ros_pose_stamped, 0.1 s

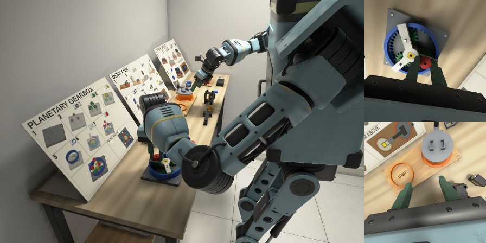R 407 -395 123, 46 -16 -87, -34 -94 -1, 60. L 427 162 59, -1 0 -100, 99 12 -1, 25. Base. Camera 160 769 576, 23 -84 -49, -96 -27 0
right_pose: {position: {x: 0.4073, y: -0.3949, z: 0.1234}, orientation: {x: 0.953, y: -0.166, z: 0.251, w: 0.040}}
right_gripper: {position: 0.0597}
left_pose: {position: {x: 0.4269, y: 0.1622, z: 0.0594}, orientation: {x: -0.663, y: -0.748, z: 0.006, w: 0.003}}
left_gripper: {position: 0.0247}
base: {forward: 0.0000, left: 0.0000, turn_left: 0.000}

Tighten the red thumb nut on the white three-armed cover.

right_pose: {position: {x: 0.4072, y: -0.3949, z: 0.1230}, orientation: {x: 0.953, y: -0.166, z: 0.251, w: 0.040}}
left_pose: {position: {x: 0.4269, y: 0.1623, z: 0.0594}, orientation: {x: -0.822, y: -0.569, z: 0.007, w: 0.000}}
left_gripper: {position: 0.0115}
